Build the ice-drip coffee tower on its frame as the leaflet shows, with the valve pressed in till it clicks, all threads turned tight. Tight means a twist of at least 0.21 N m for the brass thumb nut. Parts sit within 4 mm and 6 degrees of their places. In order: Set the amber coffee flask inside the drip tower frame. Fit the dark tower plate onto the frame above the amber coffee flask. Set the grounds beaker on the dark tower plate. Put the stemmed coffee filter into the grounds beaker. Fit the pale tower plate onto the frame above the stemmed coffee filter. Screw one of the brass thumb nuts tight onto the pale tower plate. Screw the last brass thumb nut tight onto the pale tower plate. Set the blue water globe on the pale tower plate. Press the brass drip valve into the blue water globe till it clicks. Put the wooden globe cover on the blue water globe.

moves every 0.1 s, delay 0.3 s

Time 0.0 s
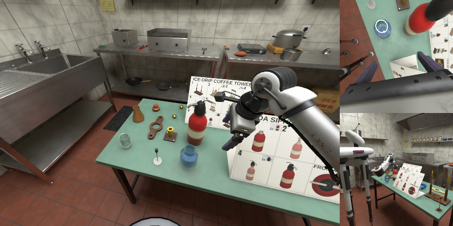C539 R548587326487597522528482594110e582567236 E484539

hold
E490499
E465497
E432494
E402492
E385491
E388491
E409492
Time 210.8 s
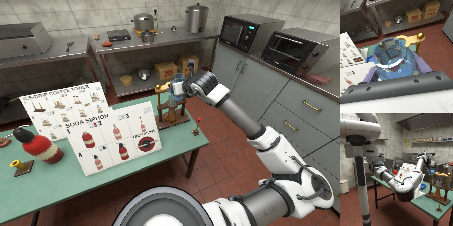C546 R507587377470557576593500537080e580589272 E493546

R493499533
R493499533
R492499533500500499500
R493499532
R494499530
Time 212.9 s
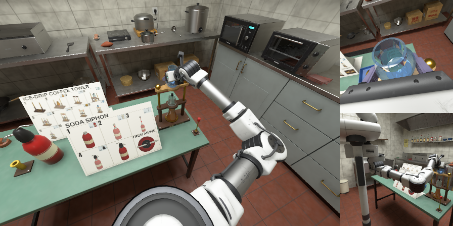C546 R500593409470558576593500537080e568587297 E493546

hold
R500502500499500499520
hold
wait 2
R500500500500500500500
hold
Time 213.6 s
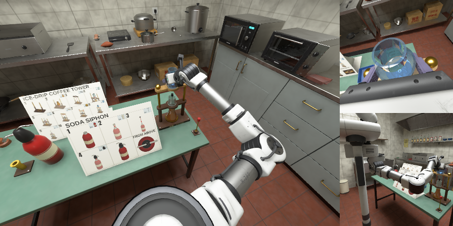C546 R500595409470557576593500537080e568589296 E493546

R501498499
R504493492
R507487483
R510481475
R512479472500500500460
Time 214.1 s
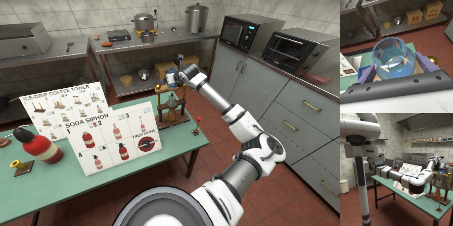C546 R500595409470558576593500537100e569589296 E493546

R517483471499502500460e516491474
R522489470499504500460
R530495467499507500466
R536499464499509500500
R540500463499511500500
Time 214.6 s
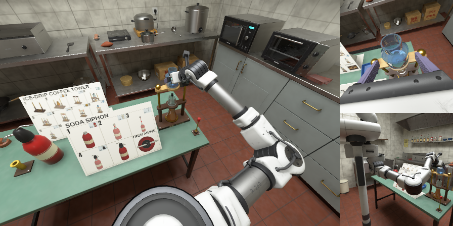C546 R506587397471558576593499536090e575586286 E493546

R540503463499511500500
R535517468499512500500
R528533475498512500500
R521546482498512500500
R517552486499511500500
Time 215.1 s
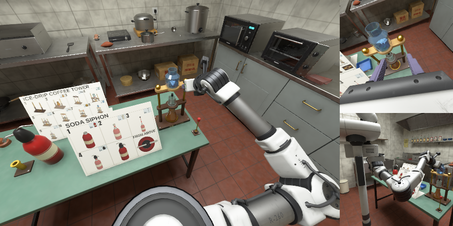C546 R524586378484559580598500520056e582588265 E493546

R515553487499511500500
R514550487499511500500
R512544489499509500500e492525481
R510537491499507500500
R507526493499506500500
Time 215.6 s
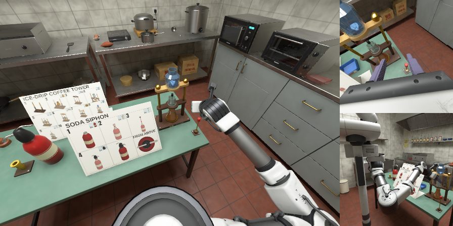C546 R536608368501560580600500498056e581603250 E493546

R504517495499504500500
R502509497
R501503499
hold
hold
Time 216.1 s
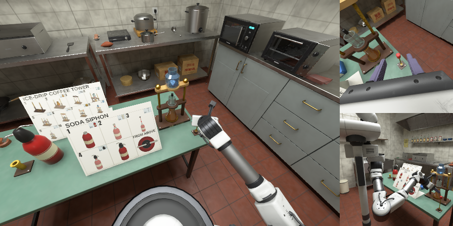C546 R540625363511561579599500486056e577613242 E493546

R501509507
R502519514
R502526519500500499500
R503526520
R503523519
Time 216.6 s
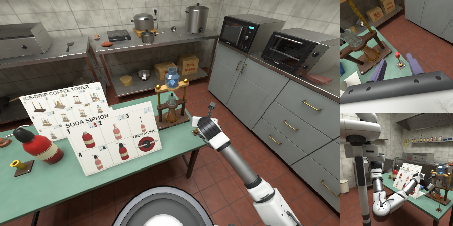C546 R541628365511561578599500486056e577614243 E493546

R502518517
R502514514
R501511511
R501506506
hold
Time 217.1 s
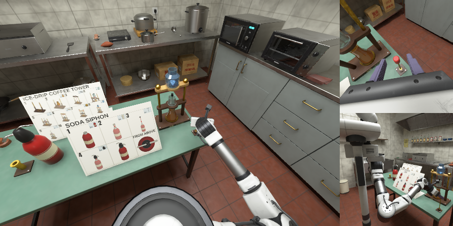C546 R542640375512561578599499486056e574620249 E493546

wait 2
R500500500500500500460
R500500500500500500460
R500500500500500500460
hold
R500500500500500500460
R500500500500500500465
